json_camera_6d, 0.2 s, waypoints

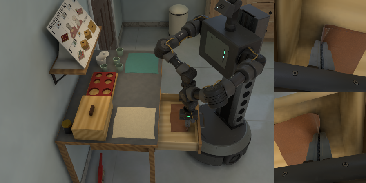R 338 104 1935, 6 73 68, 99 2 -11, 2. L 323 213 1818, 6 73 68, -99 -2 11, 2. Base. Camera 2083, -6 -73 -68
{"right": {"position": [0.338, 0.104, 1.935], "rotation": [0.098, -0.681, 0.726, 0.994, 0.024, -0.111], "gripper": 0.002}, "left": {"position": [0.323, 0.213, 1.818], "rotation": [-0.092, 0.686, -0.722, -0.994, -0.020, 0.108], "gripper": 0.002}, "base": [0.000, 0.000, 0.000]}

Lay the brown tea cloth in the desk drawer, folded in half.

{"right": {"position": [0.343, 0.107, 1.937], "rotation": [0.097, -0.681, 0.726, 0.994, 0.023, -0.111], "gripper": 0.005}, "left": {"position": [0.328, 0.216, 1.821], "rotation": [-0.093, 0.686, -0.722, -0.994, -0.020, 0.109], "gripper": 0.005}, "base": [0.000, 0.000, 0.000]}
